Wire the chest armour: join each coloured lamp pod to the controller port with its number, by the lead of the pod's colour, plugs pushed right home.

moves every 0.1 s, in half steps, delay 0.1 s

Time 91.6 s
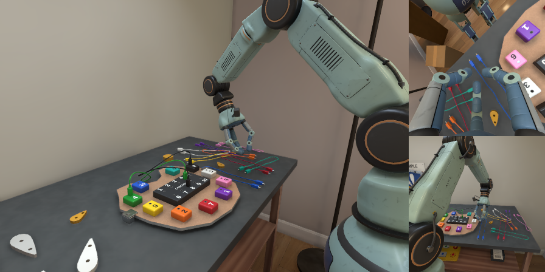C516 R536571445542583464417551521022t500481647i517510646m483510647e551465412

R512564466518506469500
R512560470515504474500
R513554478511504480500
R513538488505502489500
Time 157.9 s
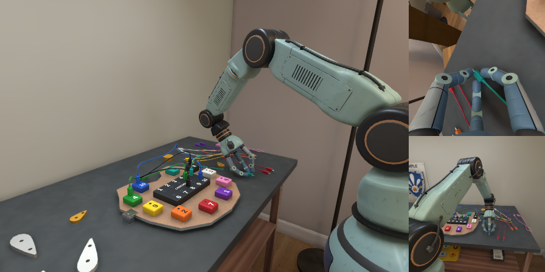C516 R544594458558574467436567537014t500486647i514508647m487508647e542488426

R500508500t500501500i499500500m501500500
R502508500t500506497i492497496m508497496
R502508500t500511493i485494491m515494491
Rt500514492i482493489m518493489
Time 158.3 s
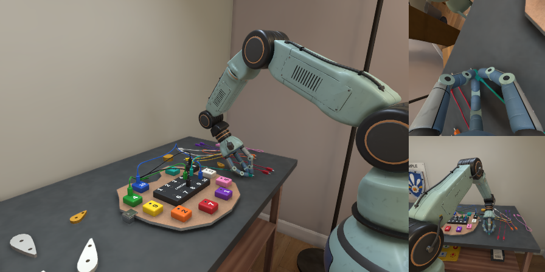C516 R544595458558574467436567537008t500489647i512504646m488504646e542488426

Rt500516490i478491486m521491486
R500494500t500519488i475489482m525489482
R500480500500500500500t500520488i474488481m526488481
R500460500i473488480m527488480
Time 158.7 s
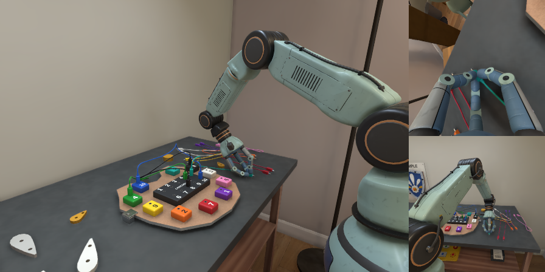C516 R544595458558574466436567537003t500493644i511503645m489503645e542488426

R500446500t500516489m527489480
R500450500t500515490i474489481m526489481
R500464500i474490482
R502482500i475490482m526490482
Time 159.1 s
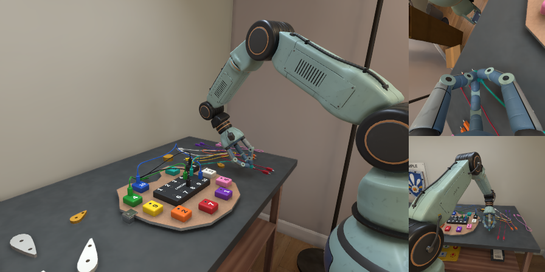C516 R544584458558574467436567537002t500494644i511503644m490503645e545481423

R500494500
Rt500514491
Rm525490482
R498498498
R485484494506506501500m525491482
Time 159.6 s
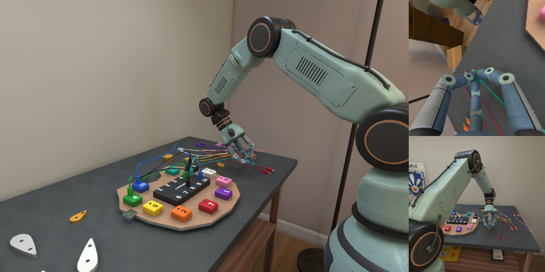C516 R544583458558574466436567537002t500494644i511503645m490503645e545481423

R468468490514514502500i475491482
R454456488521518503500
R446452487525522505500i474491482m526491482
R444456487527524504500
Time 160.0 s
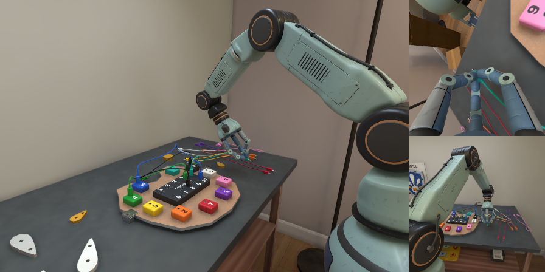C516 R536576456553579470439561552002t500494644i511503644m490503645e545474417

R446462489527524504500
R447468493527524504500
R447470493527524504500
R449474495527524506500t500513492
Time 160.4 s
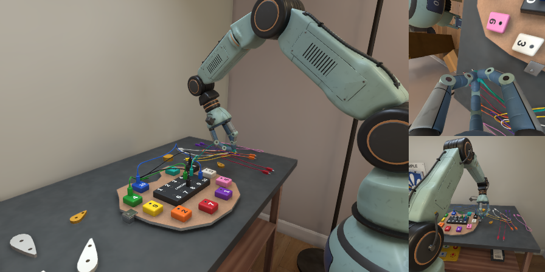C516 R524568454546586478449546573002t500494644i511503645m490503645e544469411

R449474495527524506500
R451476497527524504500
R451480497527524504500i474492482m526492482
R449480497527524506500
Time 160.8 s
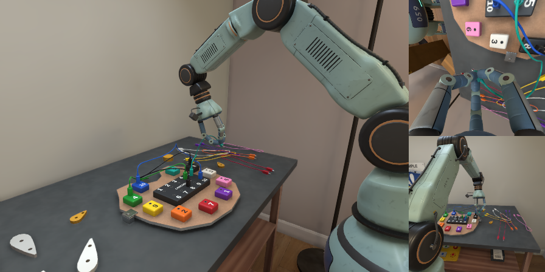C516 R514563453540591487460530587003t500494644i511503645m490503645e544466407

R451480497527524506500
R451482497527524506500
R451486497527524504500m527492482
R451488497527522504500
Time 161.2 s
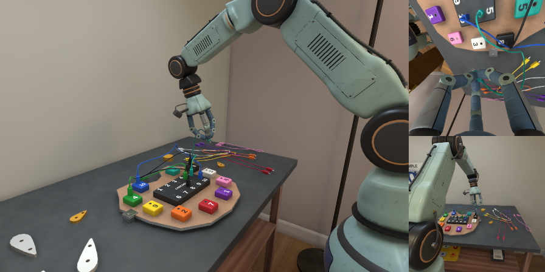C516 R502559453535594501479507598003t500494644i510503645m490503645e541465402

R449488497527522504500
R449488497527524504500t500512492
R449492497527524506500
R447494497527524506500i473492482
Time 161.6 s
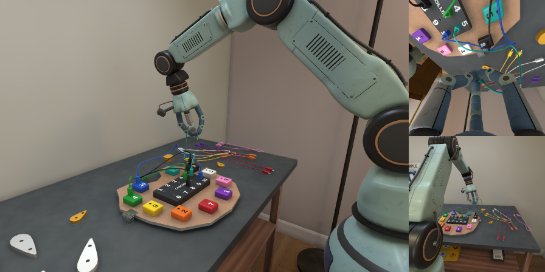C516 R491556453533593514496486599003t500494644i511503645m490503645e537467398

R445496495527524504500i473492481m527492481
R445500495527524504500i472492481m528492481
R443502498529524506500m528491480
R443504498529524504500
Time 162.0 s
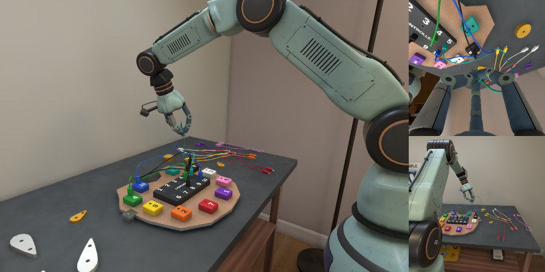C516 R480556452533591525512469594003t500494644i510503645m490503645e532471397

R441510496527524504500m528492481
R443522498527522504500
R447532499527522504500
R457550498527524506500t500512493
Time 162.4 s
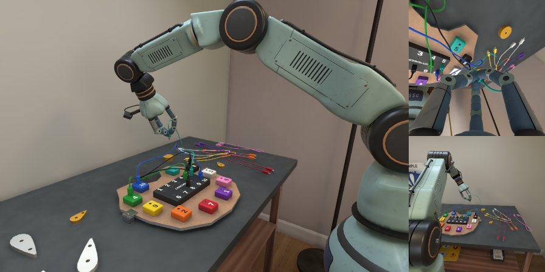C516 R466559452536585539531450580003t500494644i510503645m490503645e520486394

R471566498529524506500
R493578495527522504500
R513578490521518503500
R526554482512510502500t500511493i473492481
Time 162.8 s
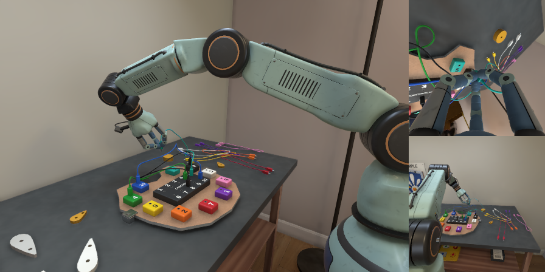C516 R462573452541577548546437562003t500494644i510503645m490503645e514497393

R533526477m527493481
R530508480t500516490i476489483m524489483
R520502487
R509500495
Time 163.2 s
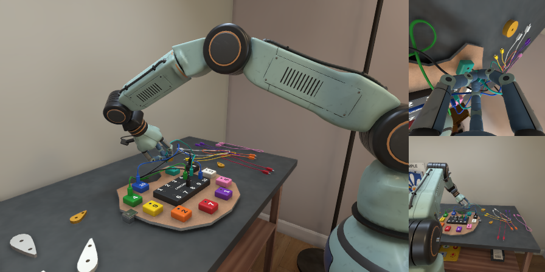C516 R469579448542576550548435559002t500494644i511503645m490503645e516491391

R504500497
hold
R500500500i476489484
hold
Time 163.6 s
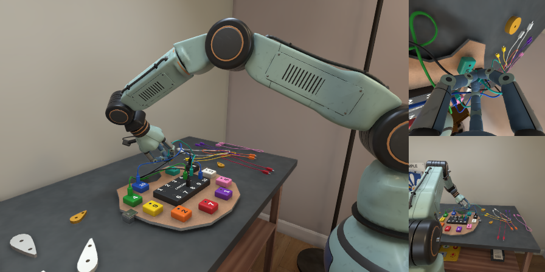C516 R469579447542576550548435559002t500494644i511503645m490503645e516490391

Rt500515490m524490484
Ri476490484
hold
R500502500500500498500m523490484
R502512502503500494500i477490484
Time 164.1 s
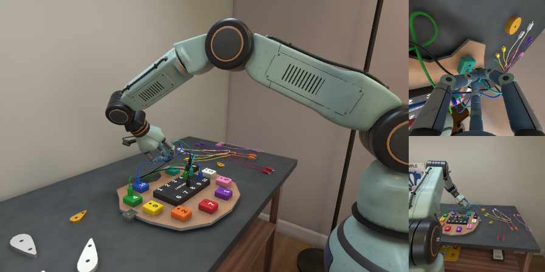C516 R469579447542576550548435559002t500494644i511503645m490503645e516490391

R502524502507500489500
R504524501
R506518501
R504512499
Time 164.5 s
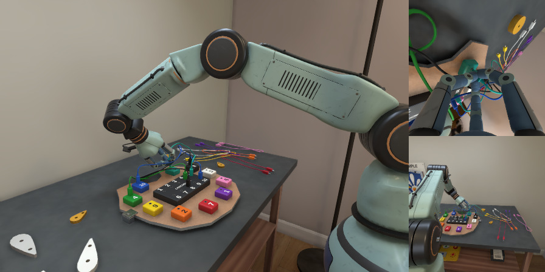C516 R470583448546572552545431557002t500494644i511503645m490503645e514495391

R500512498
R498512498i476489484m524489484
R500512500
Ri476489483m524489483
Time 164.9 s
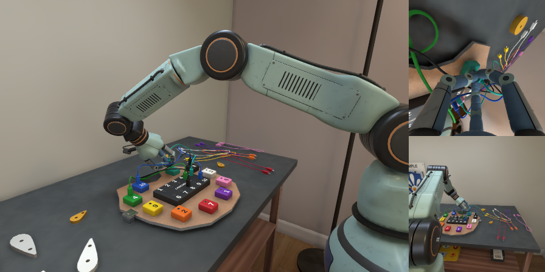C516 R470584447546572552545431557002t500495644i511503645m490503645e513496391

R503510504
hold
hold
Rt500515490
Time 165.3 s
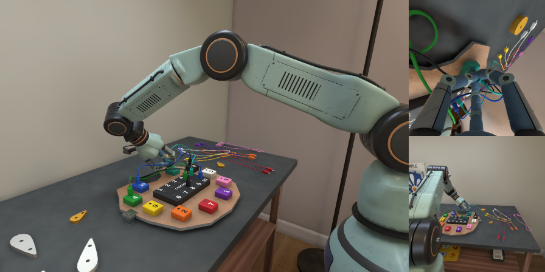C516 R470584447546572552545431557002t500495644i511503645m490503644e513496391

hold
R502510502m525489483
R502516502
R502520502
R502522502t500514491m524488483
R502522502i475488483
R502522502
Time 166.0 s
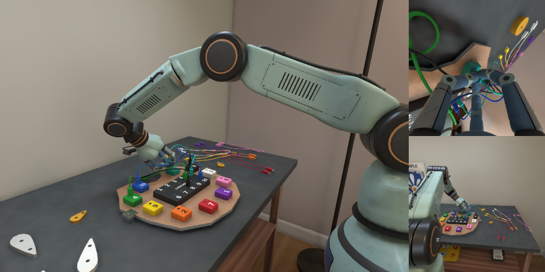C516 R470585447546572552545431556001t500496643i511504644m490504644e513497391

Rm525487483
Rt500513491
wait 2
R503524504
R503526504
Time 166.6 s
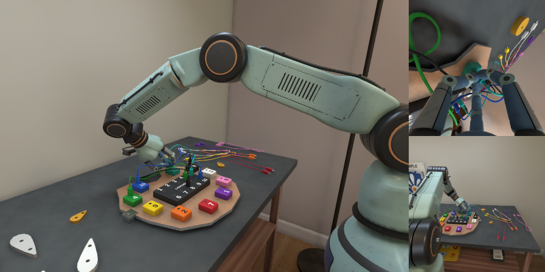C516 R470585447546572553545430556001t500497643i510505644m490505645e513497391

R505528503
R505528503
hold
hold
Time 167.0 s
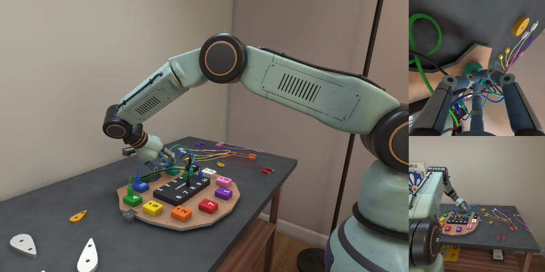C516 R470586447546571553545430556001t500499642i510506645m490507645e512498391

R505528505
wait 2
R503514504t500508494i478487485m522486485
R500502502t500499499i488493493m512492493
R500502502t500488503i500501500m499500500
Rt500485504i505504502m495504502
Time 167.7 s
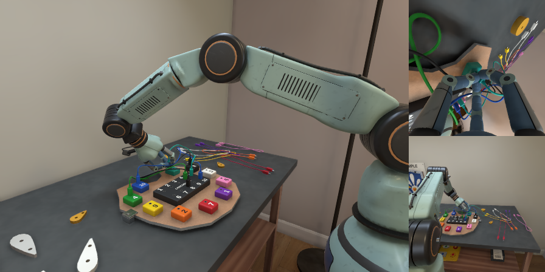C516 R470585447546572552544430556002t500497643i511505645m489505645e513497391

R500502500t500487504i505505502m495505502
R500496502t500494502i505503502
R505478503489500510500t500495502i502501501
R507462507482500519500t500496502m499500500
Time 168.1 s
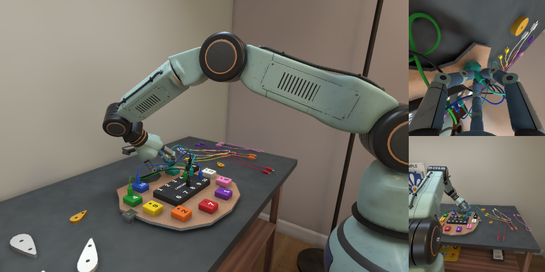C516 R470584447546572552545431557018t500485645i515509647m484509647e513496391

R507468507488500516500t500498501m500499500
Rt500501500
R498500500498500500500m501500500
hold
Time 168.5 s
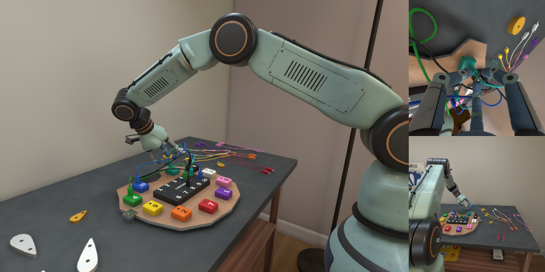C516 R471579448539580546550440562021t500482647i516509647m484509647e518488393

hold
Rt500506500i495497500m504497500
hold
Rt500506500i494497500m505497500
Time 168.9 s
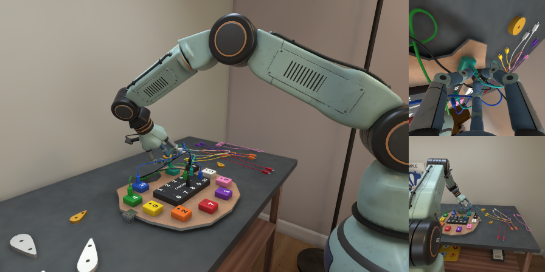C516 R470579448539580545550440562015t500485647i514508647m486508647e518488393

Rt500506500i494497500m505497500
Rt500506500i494497500m505497500
Rt500506499i494496499m505497499
Rt500501499m505497499
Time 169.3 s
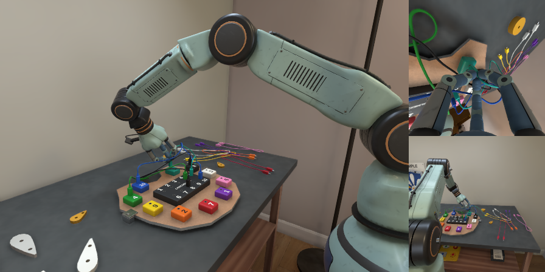C516 R470579448539580545550440562003t500492648i509506648m491505647e518488393

Rt500508496i490493494m509495495
hold
R500504500
R500506500
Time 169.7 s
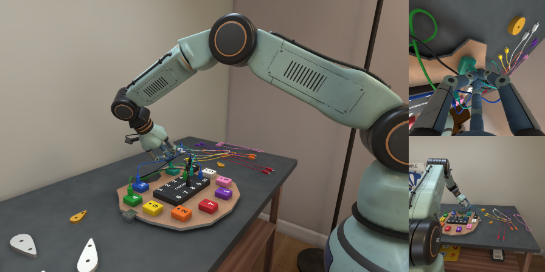C516 R470579448539580545550440562000t500495646i507504648m492504647e518488393

R500516500
R500526498
R500532498
R500536498
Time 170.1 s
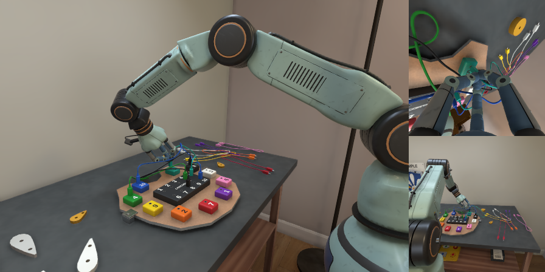C516 R470580448539580546551440562000t500499644i508506648m492506647e517488393

R500532498
R500528500
hold
Rm509490495
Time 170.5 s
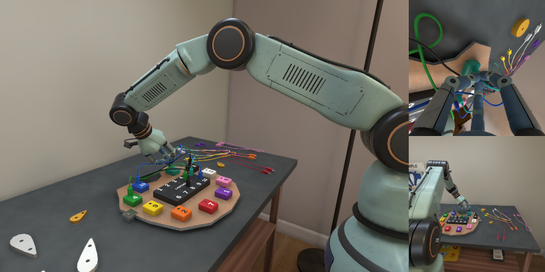C516 R470582447539580546550439562001t500499644i507510648m491510647e516490392

hold
hold
R503512504t500499500i492491494m508491495
R503500504t500492502i498495497m502495498
R501498504t500485502i506500498m495499499
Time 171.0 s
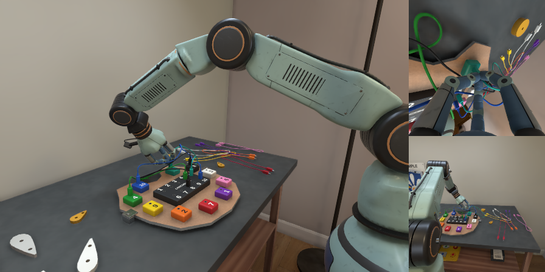C516 R470582447539580546550439562001t500498644i508509647m491508647e516490392

R498494498t500484502i509501499m492502499
R488478487i509502500m492503500
R478456475i505502501
R471432466498496500500m498501500
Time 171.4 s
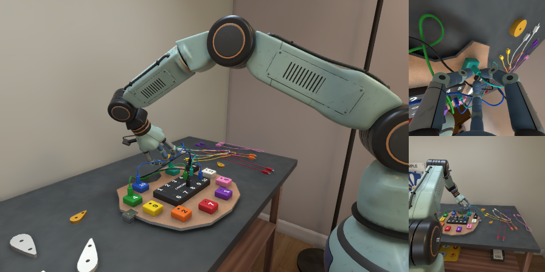C516 R468578445539580545550440562020t500482646i516509646m484509646e517489392

R473418463494494499500
R492412473484486498500
R520420487477480497500
R551444505473478496500
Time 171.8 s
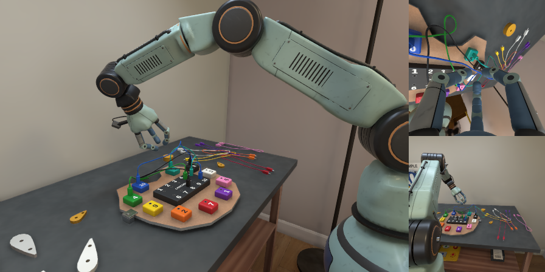C516 R466559439535584541543447573022t500481647i517510647m483510646e522478388

R569474521473476496500
R572490528473476496500
R570494527473476496500
R568496525471476496500
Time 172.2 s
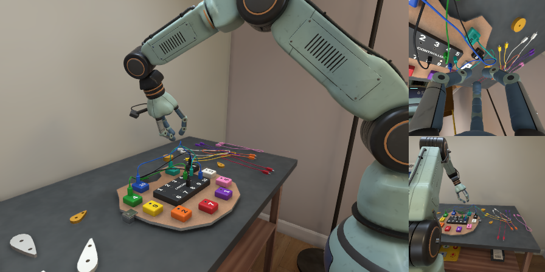C516 R481555443532590529527462589022t500481647i517510647m483510646e534466391

R566496525471476496500
R564498526473476496500
R562500524473476496500
R560500524473476496500
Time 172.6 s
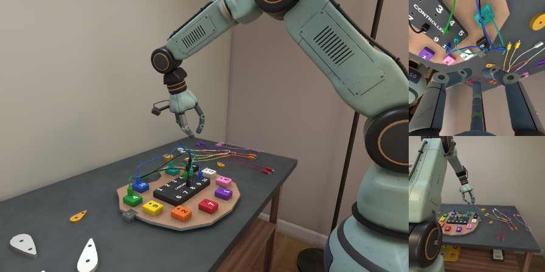C516 R493555448530594517511478597022t500481647i517510647m483510646e541461394

R560502524473476496500
R560502524473476496500
R560504522473476496500
R560504524473476496500
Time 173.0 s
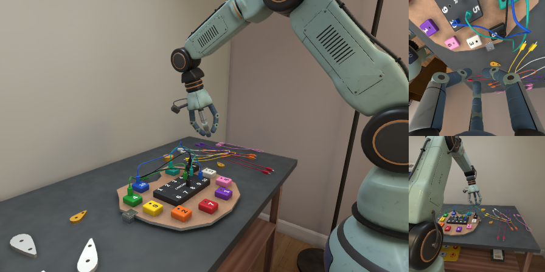C516 R508556453531595502490501600022t500481647i517510647m483510646e548459399

R558506524473476496500
R558508522473476496500
R558508522473474496500
R558510522473474496500
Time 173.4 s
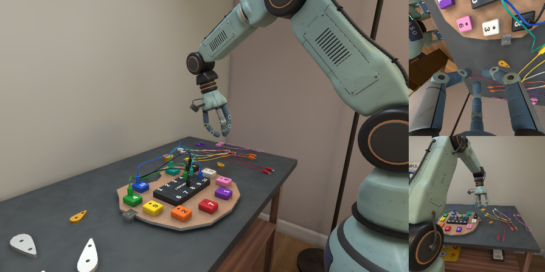C516 R519557457534593490475519595022t500481647i517510647m483510646e550460404

R560516522473476496500
R560522524473476496500
R558526522473476496500
R555534521473476496500
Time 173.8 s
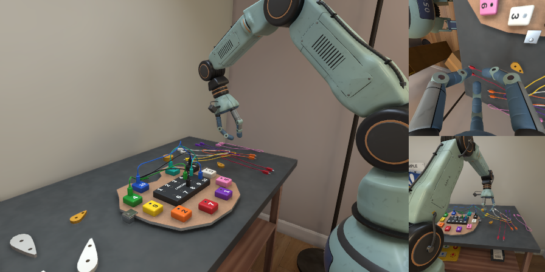C516 R533560461540589478459538583022t500481647i517510647m483510646e552463411

R553542521473476496500
R553550521473476496500
R551556521473476498500
R551564519473476498500
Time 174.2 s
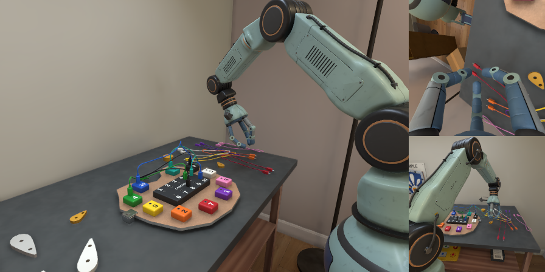C516 R546571466548582467446557562022t500481647i517510647m483510646e552474422

R553570517475476495500
R546566510479480497500
R534556501486484498500
R522540495
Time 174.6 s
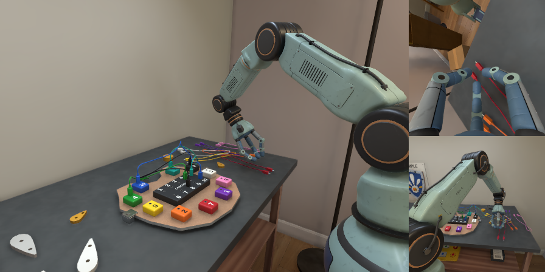C516 R555584468554575462440566545022t500481647i517510647m483510646e551482429

R511524494498498500500
R506512497
hold
hold
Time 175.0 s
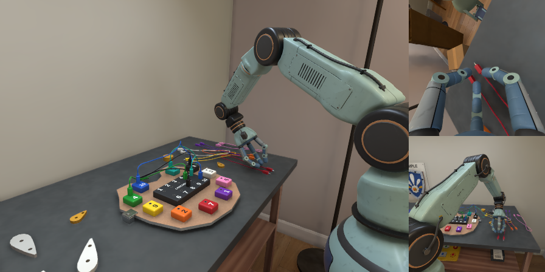C516 R558588467555574462439567542022t500481647i517510647m483510646e551486431

hold
hold
R513510488500498500500
R524520481
R520524485
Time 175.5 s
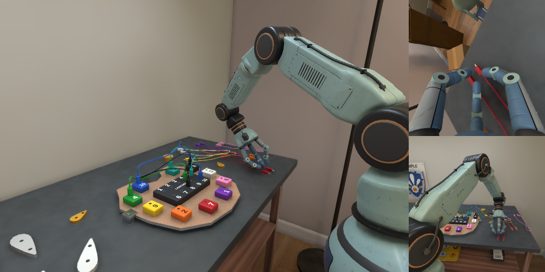C516 R560590465555574462438567541022t500481647i517510647m483510646e552485431

R511526492502500500500
R504518497
R502510500
hold
